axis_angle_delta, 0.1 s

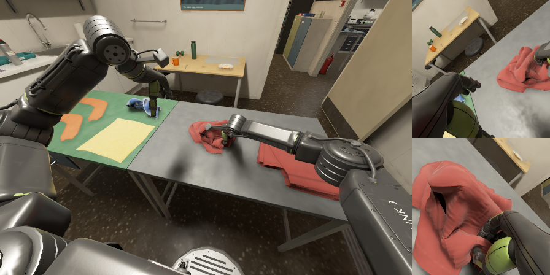R 607 62 827, 1 1 -100, 96 26 1, 15, tips 17 38 121, 20 67 124, 4 69 124, -12 70 122, -28 71 109. L 474 282 1084, 0 0 -100, -100 0 0, 96, tips 15 12 123, 21 -106 124, 4 -106 125, -13 -107 122, -28 -104 102. Base. Head 15 44. Camera 102 24 1333, 70 19 -69, 26 -97 0

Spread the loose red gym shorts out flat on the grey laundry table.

right position: -0.2 0.0 -0.3; rotation: -0.38 0.92 0.09 0.5; gripper: 2.7; thumb: -0.1 -1.3 0.3; index: 0.1 0.4 0.1; middle: 0.0 0.3 0.1; ring: 0.0 0.3 0.0; little: 0.0 0.3 0.0
left position: 0.0 0.0 0.0; rotation: 0.72 -0.69 0.02 0.1
